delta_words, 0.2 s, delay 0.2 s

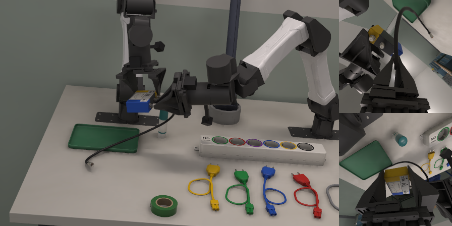R -8 612 1434, 15 97 -20, 95 -19 -23, 60. L 23 606 1339, -96 19 22, -12 44 -89, 10. Camera 762, 4 42 91, 100 -8 0

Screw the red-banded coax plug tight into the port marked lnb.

R away 1 tipaway 0 close 10 L away 1 tipnear 47 cw 10 tipleft 11 close 10
